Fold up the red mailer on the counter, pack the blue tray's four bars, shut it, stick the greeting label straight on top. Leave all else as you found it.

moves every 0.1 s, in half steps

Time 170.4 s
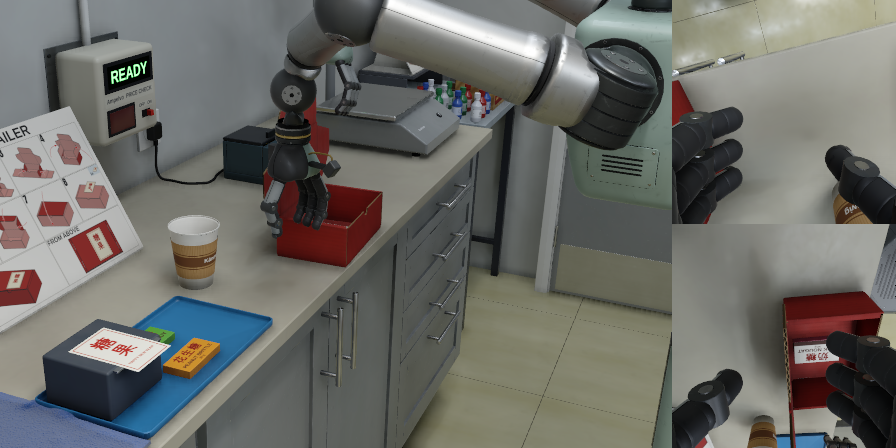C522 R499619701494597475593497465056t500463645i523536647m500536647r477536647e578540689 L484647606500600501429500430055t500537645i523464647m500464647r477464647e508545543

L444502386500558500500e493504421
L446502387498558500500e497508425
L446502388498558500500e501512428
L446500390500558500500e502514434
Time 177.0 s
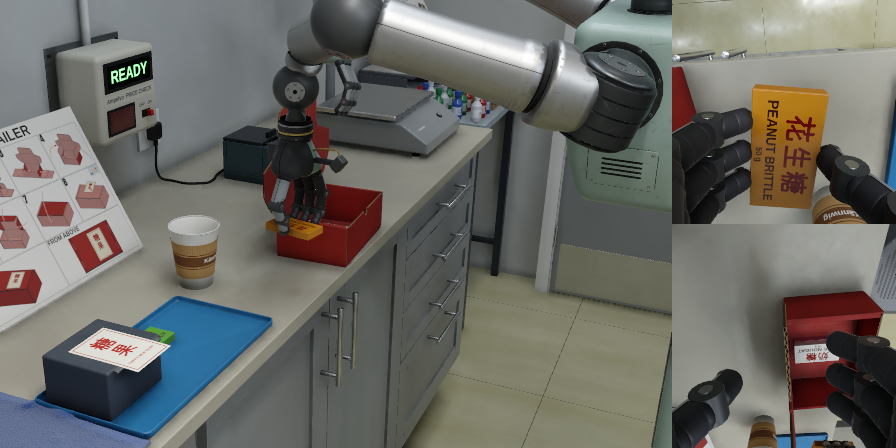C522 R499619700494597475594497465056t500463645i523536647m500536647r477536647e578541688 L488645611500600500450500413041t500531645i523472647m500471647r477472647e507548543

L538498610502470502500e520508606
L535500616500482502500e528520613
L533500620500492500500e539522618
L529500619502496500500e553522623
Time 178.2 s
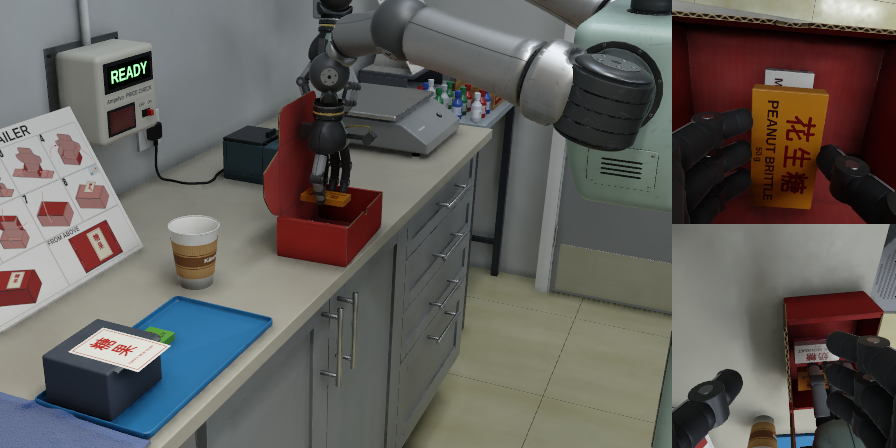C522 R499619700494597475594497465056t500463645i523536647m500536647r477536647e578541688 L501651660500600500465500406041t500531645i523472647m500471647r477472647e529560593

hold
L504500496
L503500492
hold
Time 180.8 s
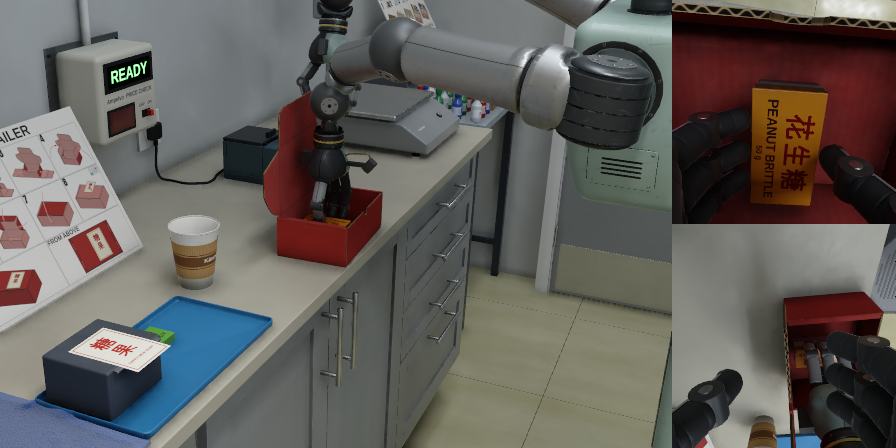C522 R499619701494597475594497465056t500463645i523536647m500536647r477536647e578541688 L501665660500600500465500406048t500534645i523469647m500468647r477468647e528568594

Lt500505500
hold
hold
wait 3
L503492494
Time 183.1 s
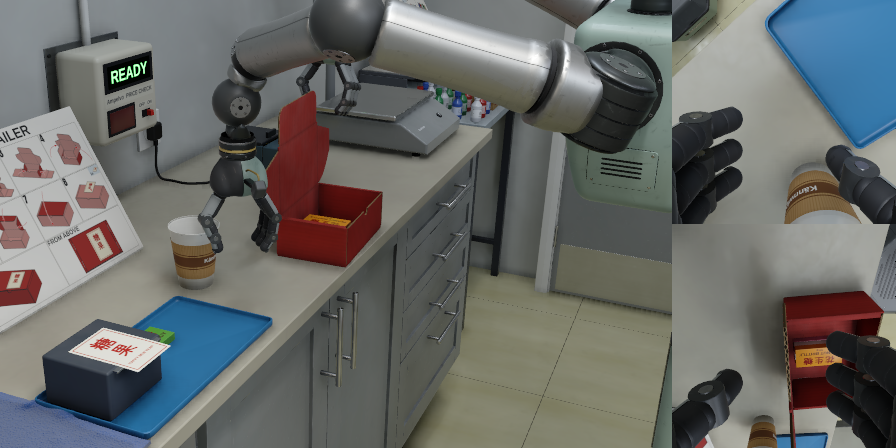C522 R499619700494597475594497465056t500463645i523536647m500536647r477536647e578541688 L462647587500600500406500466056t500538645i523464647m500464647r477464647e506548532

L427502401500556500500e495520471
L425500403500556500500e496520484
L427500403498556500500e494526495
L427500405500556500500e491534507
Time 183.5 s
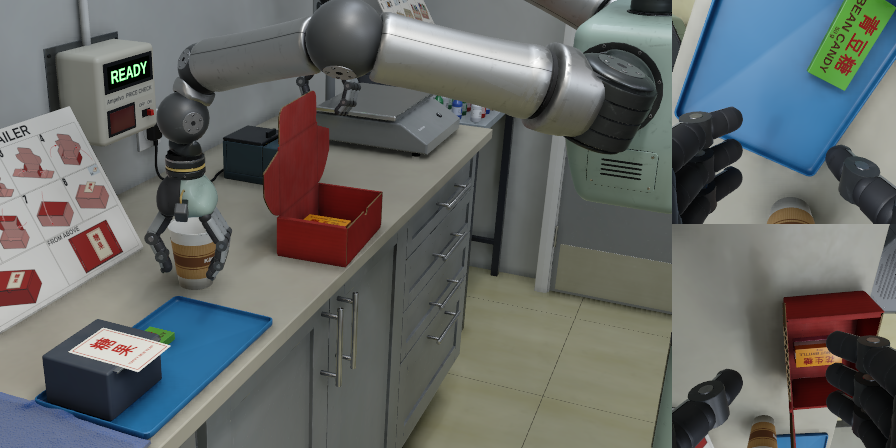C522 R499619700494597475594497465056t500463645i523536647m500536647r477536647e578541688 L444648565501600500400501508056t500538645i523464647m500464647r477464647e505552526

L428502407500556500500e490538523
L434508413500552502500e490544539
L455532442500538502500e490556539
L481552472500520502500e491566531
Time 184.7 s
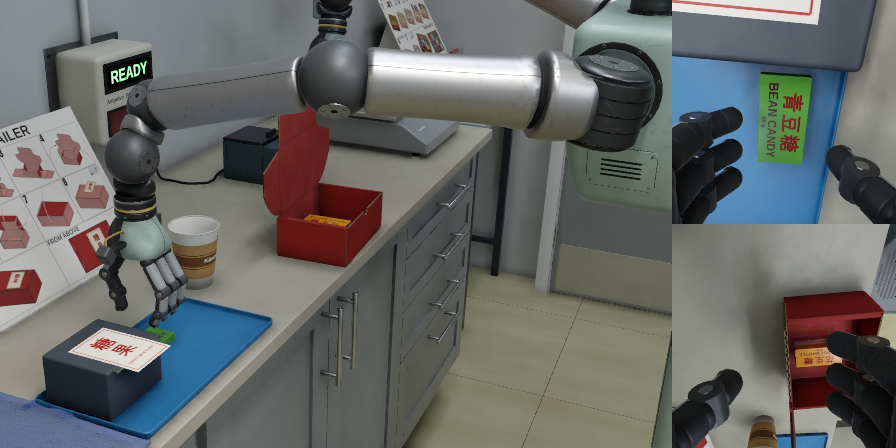C522 R499619700494597475594497465056t500463645i523536647m500536647r477536647e578541688 L430657549500600500408500540056t500538645i523464647m500464647r477464647e503566532

hold
hold
hold
L506522501
L506544501
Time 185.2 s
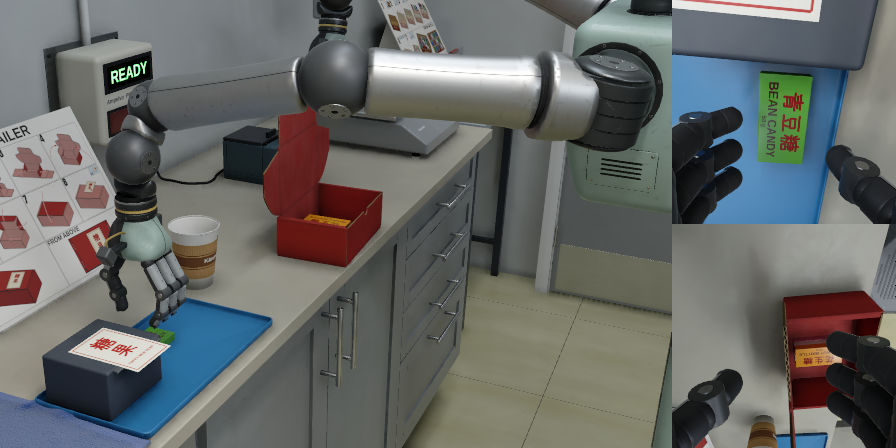C522 R499619700494597475594497465056t500463645i523536647m500536647r477536647e578541688 L431658549500600500408500540056t500538645i523464647m500464647r477464647e503567532

L504548500
L504540500
L506532501
L506522501
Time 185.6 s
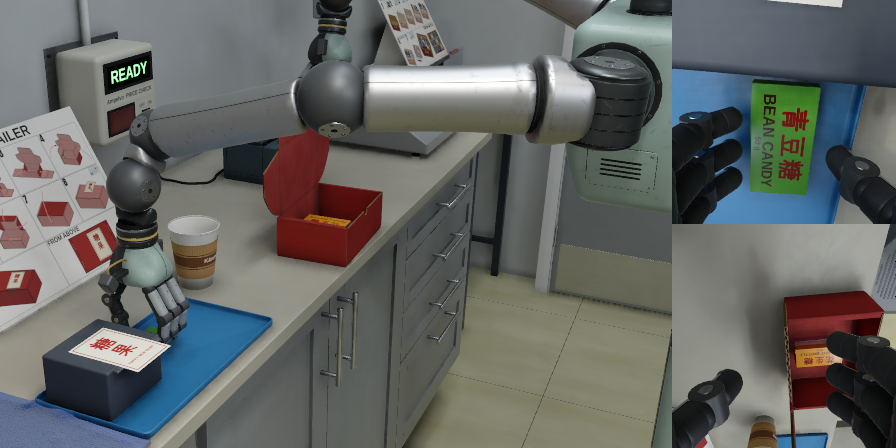C522 R499619700494597475594497465056t500463645i523536647m500536647r477536647e578541688 L431669549500600500408500540056t500538645i523464647m500464647r477464647e503574534

L506512499
hold
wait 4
L506496499
hold
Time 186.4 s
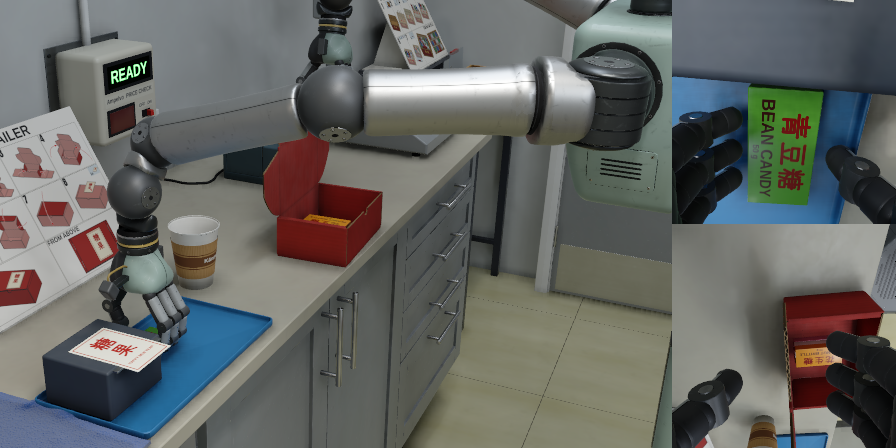C522 R499619700494597475594497465056t500463645i523536647m500536647r477536647e578541688 L430671549500600500408500540056t500538645i523464647m500464647r477464647e503575534

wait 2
Lt500496500i500504500m500504500r500504500
Lt500493500i500507500m500507500r500507500
Lt500490500i500510500m500510500r500510500
Lt500498500i500501500m500501500r500501500
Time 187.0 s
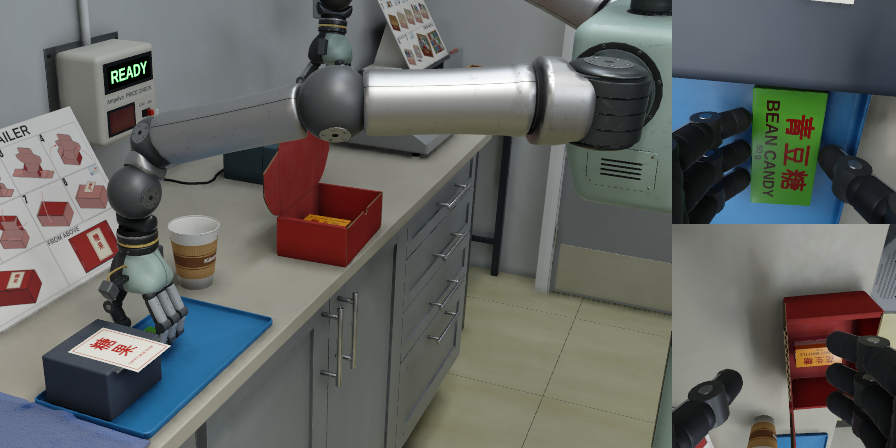C522 R499619700494597475594497465056t500463645i523536647m500536647r477536647e578541688 L430671549500600500408500540043t500532645i523471647m500471647r477471647e503575534

Lt500495498i500502499m500502499r500502499
Lt500491498i500504499m500504499r500504499
Lt500488497i500506499m500506499r500506499
Li500506499r500506499
Li500507499m500506499r500507499
hold
Lm500506499r500506499
Li500506499
hold
L508482499
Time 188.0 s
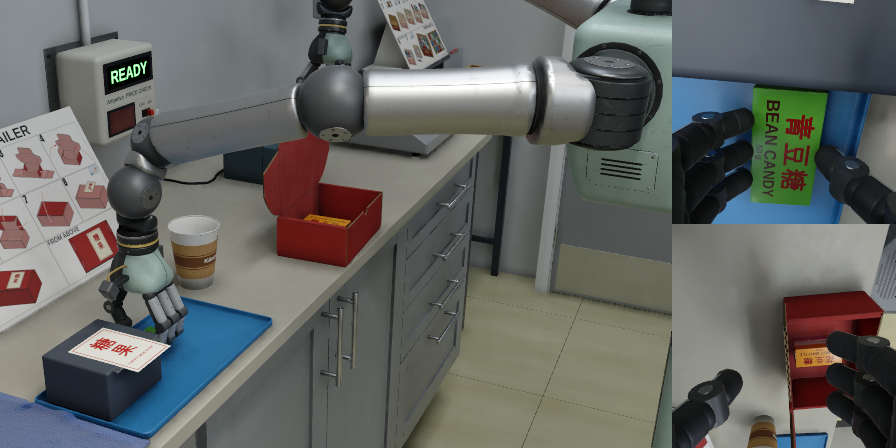C522 R499619700494597475594497465056t500463645i523536647m500536647r477536647e578541688 L430671549500600500408500540041t500530645i523472647m500472646r477472647e503575534

L508452499
L508424501t500491498i500505499m500505499r500505499
L510406501498498500500t500493499i500504500m500505500r500505500
L517412510498490500500t500504502i500499501m500499501r500499501
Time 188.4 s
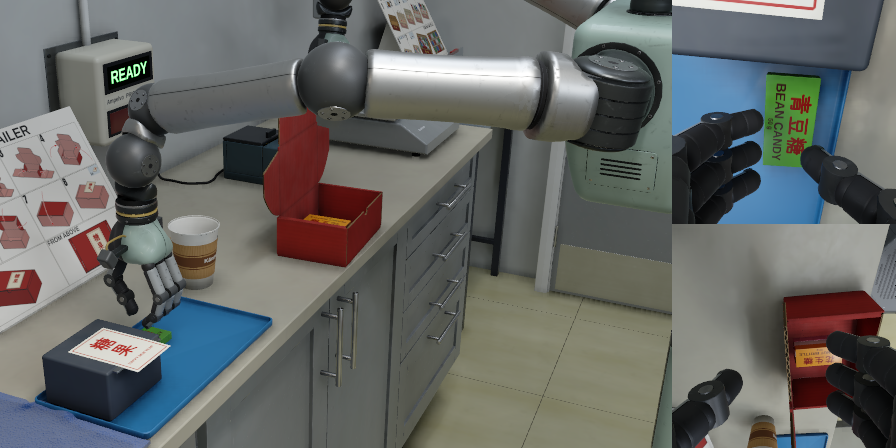C522 R499619700494597475594497465056t500463645i523536647m500536647r477536647e578541688 L431656549499600500408500540023t500519642i523478646m500478646r477478646e503565531

L519452514i500499501m500499501r500499501
L513488507500496498500
hold
L504500498
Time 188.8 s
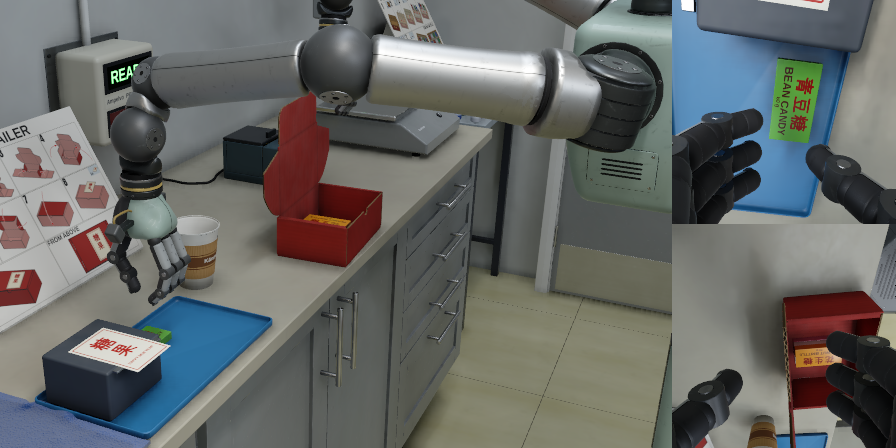C522 R499619700494597475593497465056t500463645i523536647m500536647r477536647e578541688 L433650551500600500407500536029t500524644i523477647m500477646r477477646e504561530

hold
hold
L497498494500506500500t500503500i500497500m500497500r500497500
L487504487500512502500t500507500i500493500m500493500r500493500
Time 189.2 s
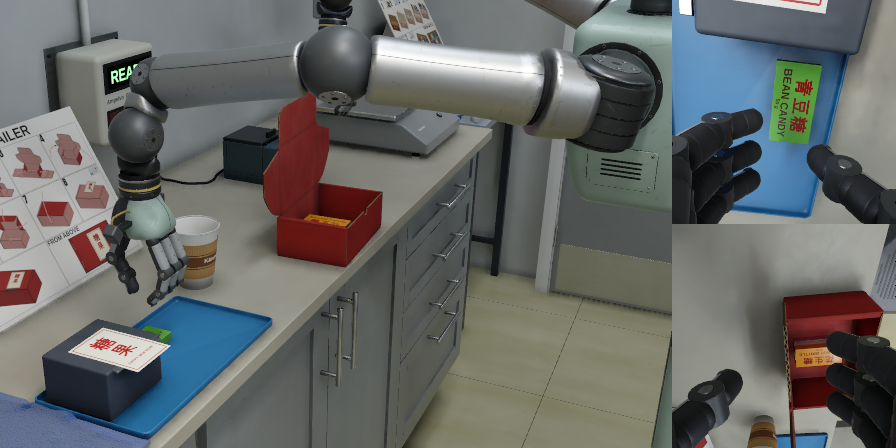C522 R499619700494597475594497465056t500463645i523536647m500536647r477536647e578541688 L432650550500600500407500536030t500525644i523477647m500477646r477477646e503562531

L491526491500510502500t500510500i500490500m500490500r500490500
L500544496t500511500i500490500m500489500r500489500
L504532498i500493500m500493500
Lr500496500
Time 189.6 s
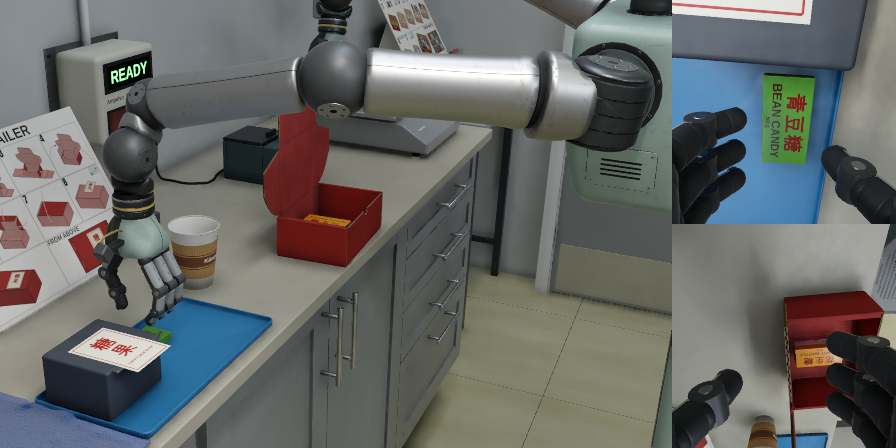C522 R499620700494597475594497465056t500463645i523536647m500536647r477536647e578541688 L430657549500600500409500541052t500536645i523466647m500466647r477465647e503567534

hold
hold
L508498501
hold
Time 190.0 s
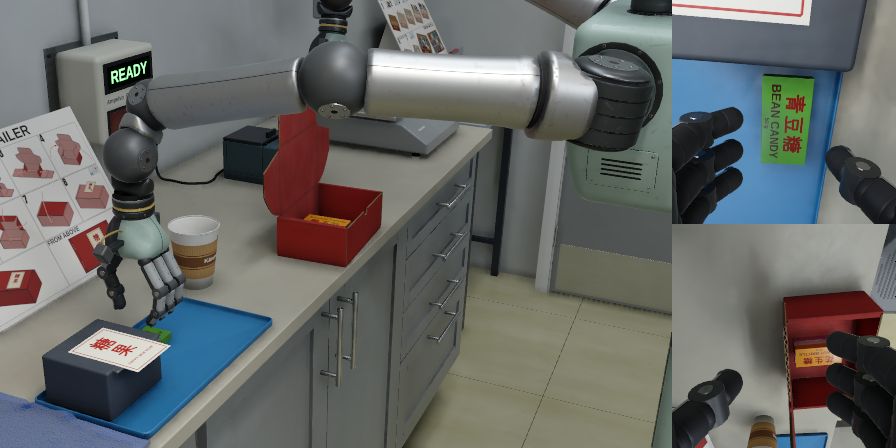C522 R499619700494597475593497465056t500463645i523536647m500536647r477536647e578541688 L430657549500600500409500541055t500538644i523465647m500465647r477464647e503567533

hold
hold
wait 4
L508498501
hold
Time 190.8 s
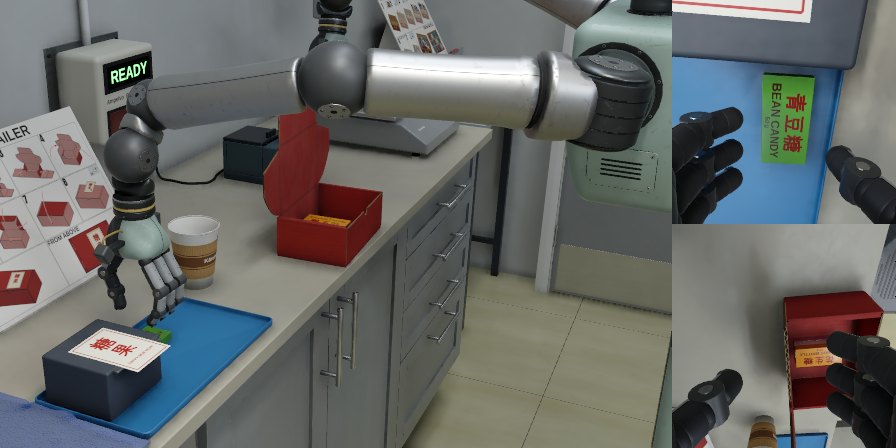C522 R499619700494597475594497465056t500463645i523536647m500536647r477536647e578541688 L430657549500600500409500541055t500538644i523465647m500465647r477464647e503567533

hold
hold
L506520501
L508544503500498500500
L508548503
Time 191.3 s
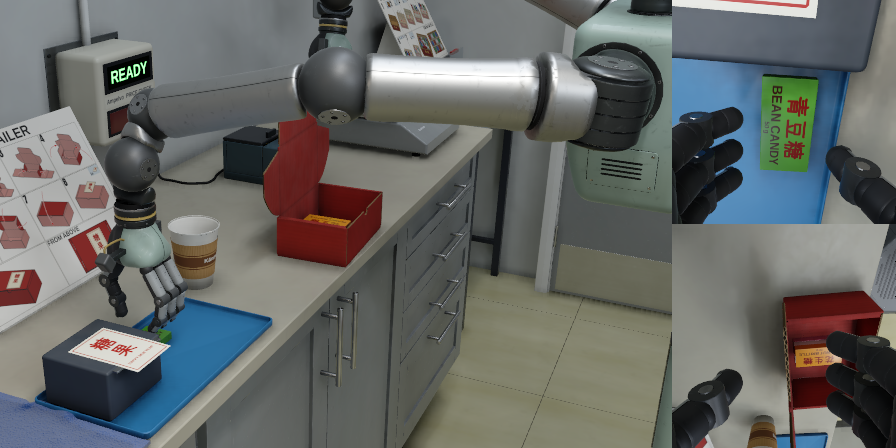C522 R499619700494597475594497465056t500463645i523536647m500536647r477536647e578541688 L430662549500600500409500541055t500538644i523465647m500465647r477464647e503570534

L506540501
L506532499
L508524499
L508512499
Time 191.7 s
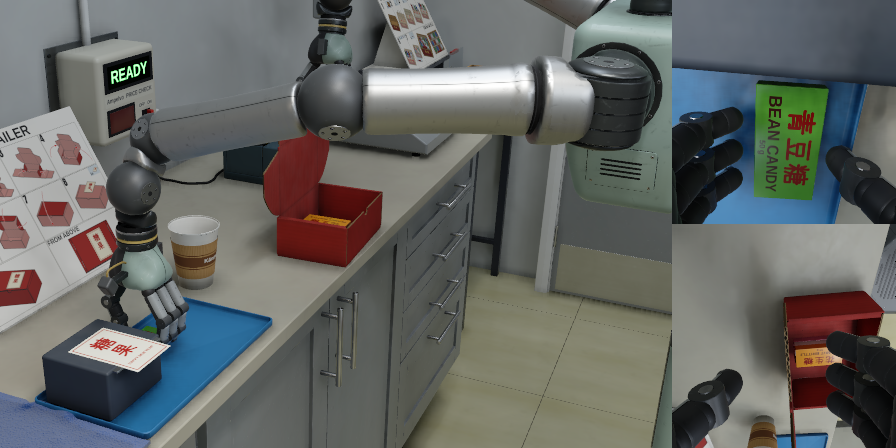C522 R499619700494597475594497465056t500463645i523536647m500536647r477536647e578541688 L430670549500600500409500541055t500538644i523465647m500465647r477464647e503575535

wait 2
Lt500498500i500502500m500502500r500502500
Lt500495500i500505500m500505500r500505500
Lt500492500i500509500m500508500r500508500
Lt500489500i500511500m500510500r500510500
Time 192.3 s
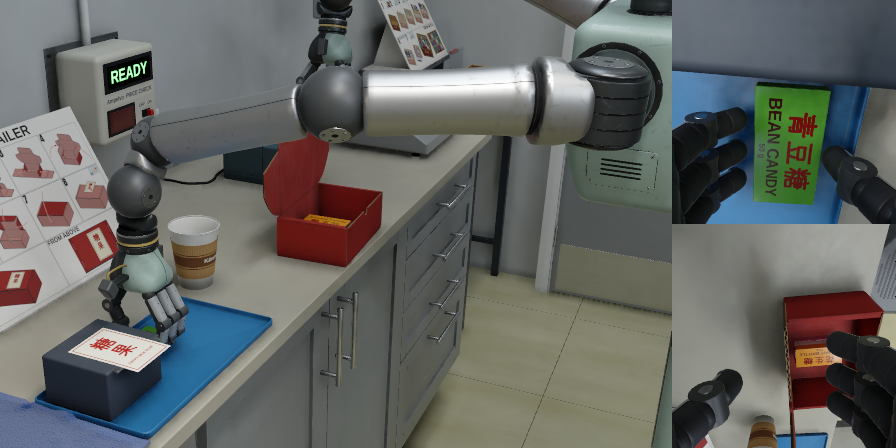C522 R499619700494597475594497465056t500463645i523536647m500536647r477536647e578541688 L430671549500600500409500541047t500534645i523469647m500469647r477469647e503575535

Lt500498500i500501500m500501500r500501500
Lt500495499i500501499m500501499r500501499
Lt500491498i500503499m500503499r500503499
Lt500490498i500505499m500505499r500505499
Lt500490498i500507499m500506499r500506499
Lt500490498m500507499
Lr500506499
Lm500506499
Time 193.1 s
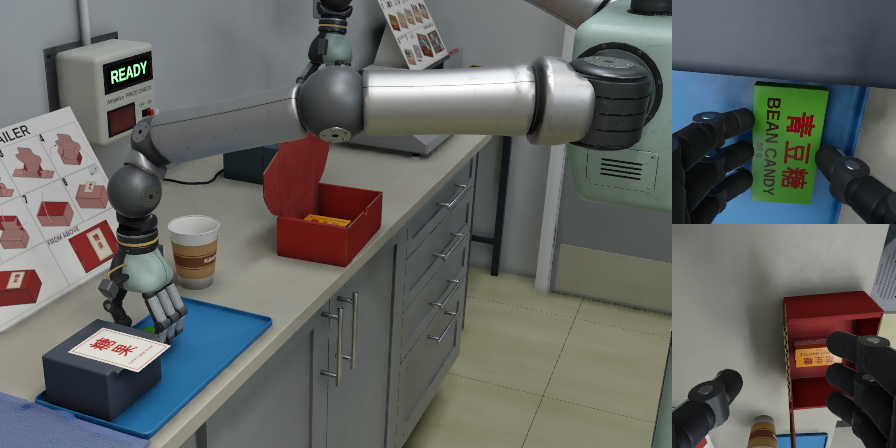C522 R499619700494597475594497465056t500463645i523536647m500536647r477536647e578541688 L430671549500600500409500541040t500530645i523472647m500472646r477472646e503575535

hold
L506494501
L506468501
L508438501
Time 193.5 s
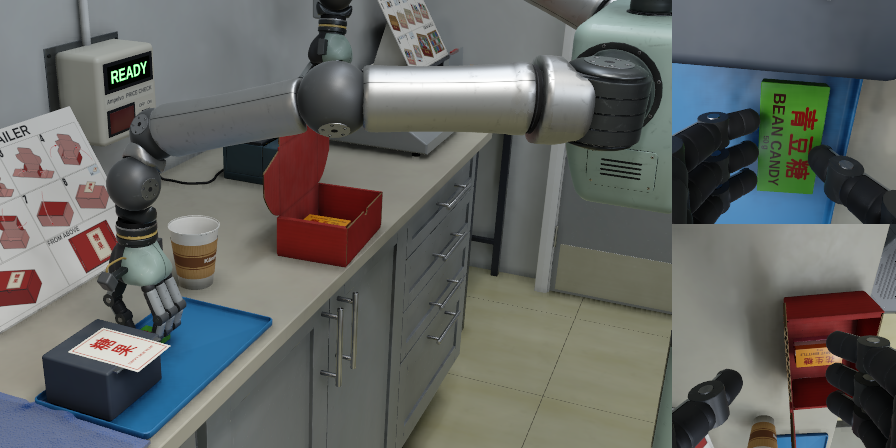C522 R499619700494597475594497465056t500463645i523536647m500536647r477536647e578541688 L430668549500600500409500541032t500525644i523475646m500475646r477475646e503573535

L510414499500498500500t500493499i500504500m500504500r500504500
L514404503500496500500t500494499i500504500m500504500r500504500
L521430512500490500500t500504502i500499501m500499501r500500501
L517472510
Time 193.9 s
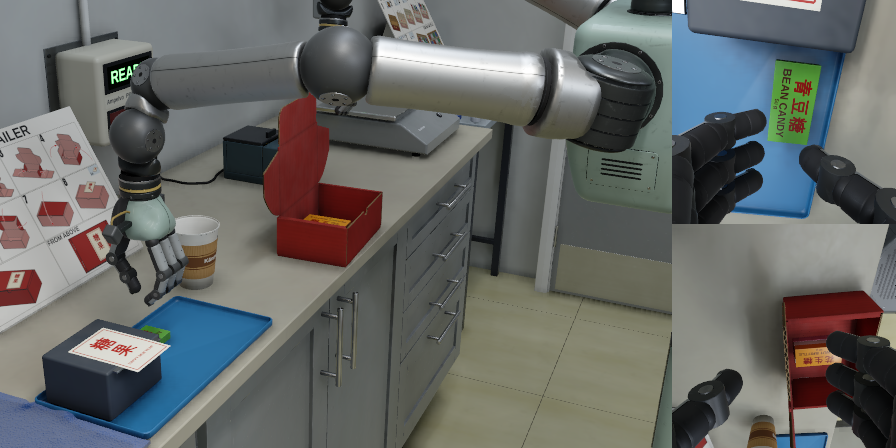C522 R499619700494597475594497465056t500463645i523536647m500536647r477536647e578541688 L432650551499600500407499536024t500521644i523479646m500479646r477479646e504561530

Lr500498501
hold
hold
hold
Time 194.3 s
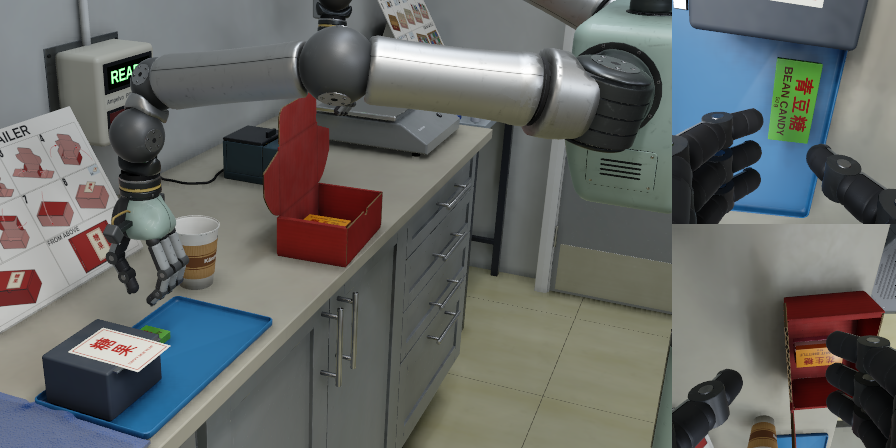C522 R499620700494597475594497465056t500463645i523536647m500536647r477536647e578541688 L432651551500600500407500536030t500525645i523477647m500477646r477477647e504561530

L502506498500502500500i500499500m500499500r500499500
L498516496500504500500t500504500i500495500m500496500r500495500
L498524498500506500500t500508500i500492500m500492500r500492500
L496524496500506500500t500511500i500490500m500490500r500490500
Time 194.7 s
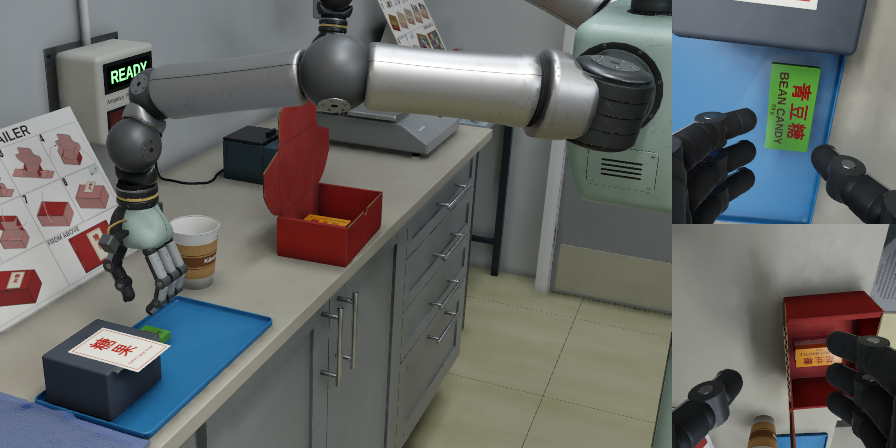C522 R499619700494597475593497465056t500463645i523536647m500536647r477536647e578541688 L431655551500600500408500539040t500529645i523472647m500472647r477472647e503564533

L496522496500504500500t500510500i500491500m500491500r500491500
L498520496500504500500m500494500
L502512496
hold
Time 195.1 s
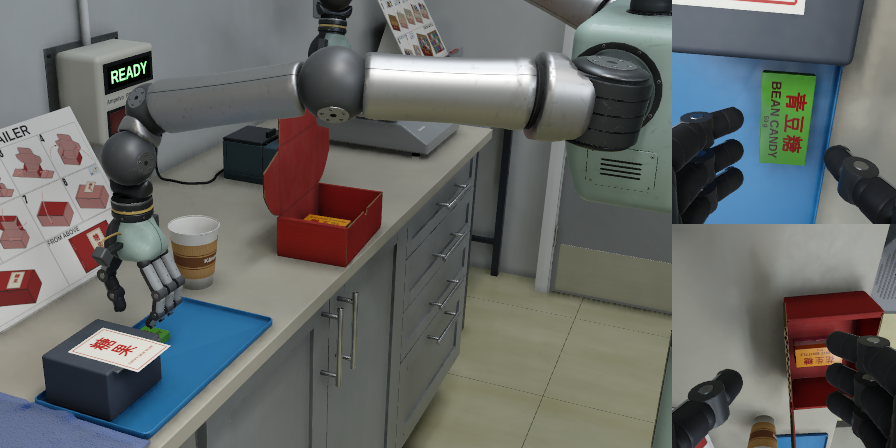C522 R499619700494597475594497465056t500463645i523536647m500536647r477536647e578541688 L429659550501600500409501541054t500537645i523465647m500465646r477465647e503569536

L506496499500500502500
hold
hold
hold
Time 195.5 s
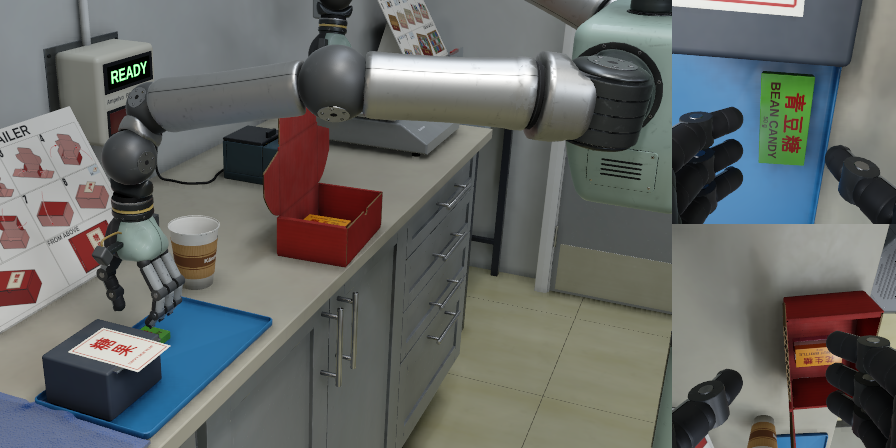C522 R499619700494597475594497465056t500463645i523536647m500536647r477536647e578541688 L429658550500600500409500541055t500537645i523465647m500465646r477465647e503568536

L508526501
L508552499
L508554499
L508540499
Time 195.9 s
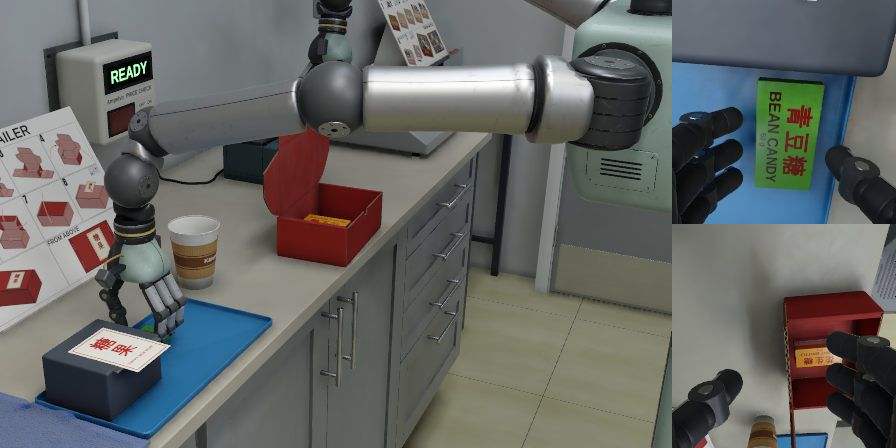C522 R499619700494597475593497465056t500463645i523536647m500536647r477536647e578541688 L430668550500600500409500541055t500537645i523465647m500465646r477465647e503574537

L510528497
L510518497
L508508499
L508500501
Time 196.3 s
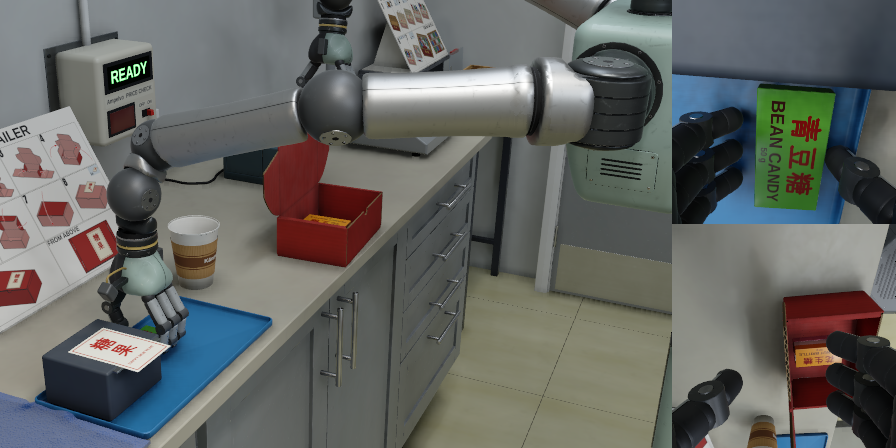C522 R499619700494597475594497465056t500463645i523536647m500536647r477536647e578541688 L430672549500600500409500541055t500537645i523465647m500465646r477465647e503577536

hold
L506498499
Lt500498500i500502500m500502500r500502500
Lt500495500i500505500m500505500r500505500
Lt500491500i500509500m500508500r500509500
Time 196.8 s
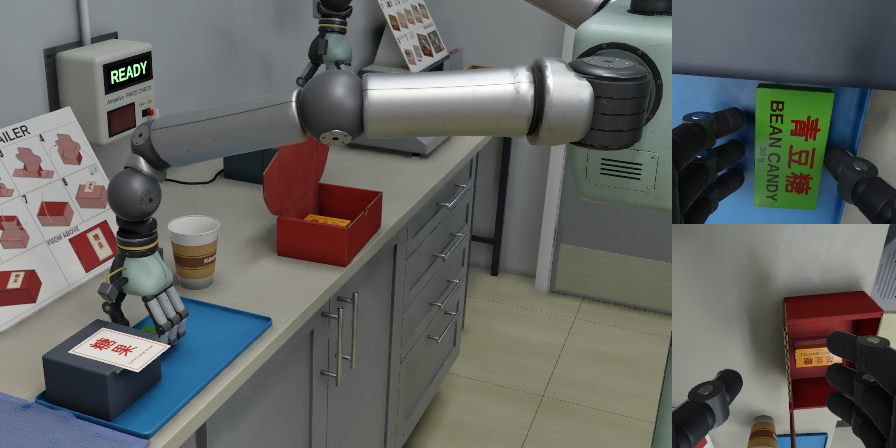C522 R499619700494597475594497465056t500463645i523536647m500536647r477536647e578541688 L430672549500600500409500541052t500536645i523466647m500466647r477466647e503577536

Lt500489500i500511500m500510500r500511500
Lt500497500i500501500m500501500r500501500
Lt500494498i500502499m500502499r500501499
Lt500490497i500504498m500504499r500503499
Lt500490497m500505499r500505499
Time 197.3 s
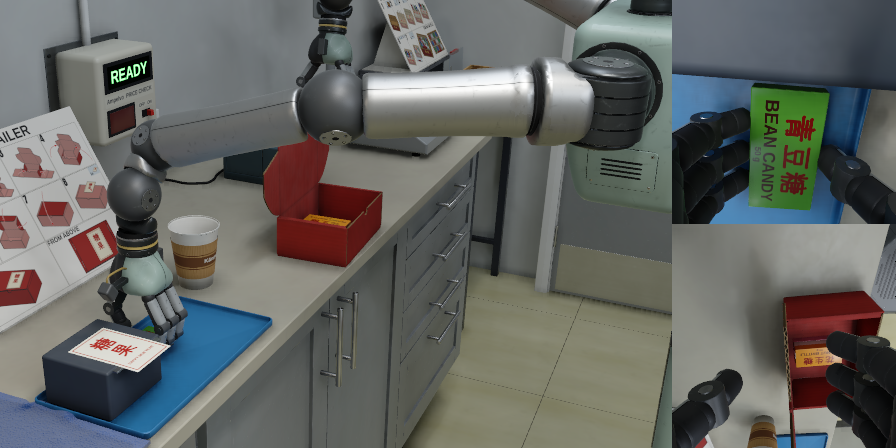C522 R499619700494597475594497465056t500463645i523536647m500536647r477536647e578541688 L430672549500600500409500541043t500531645i523471647m500471646r477470646e503577536

Lt500489498i500507499m500507499r500506499
Lt500490498
Lr500506499
Lm500506499
hold
L506492501
L506468501
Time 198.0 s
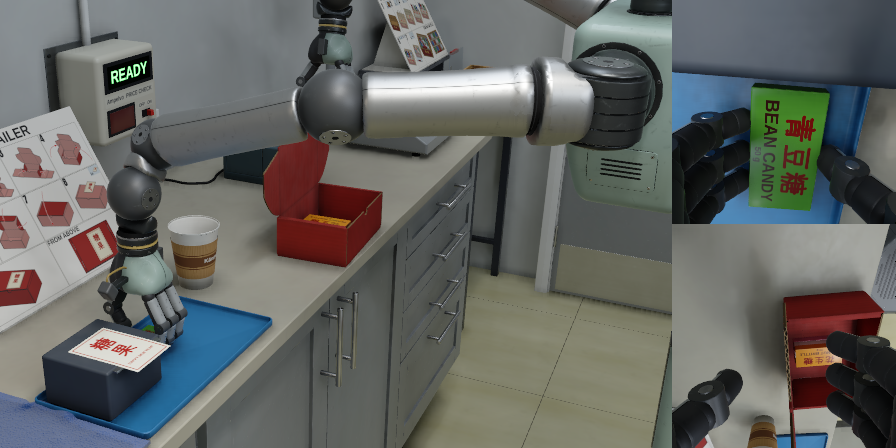C522 R499619700494597475594497465056t500463645i523536647m500536647r477536647e578541688 L430672549500600500409500541041t500530645i523471647m500471647r477471646e503576536

L508436499
L510412499
L514404503500496500500
L528420521500484500500
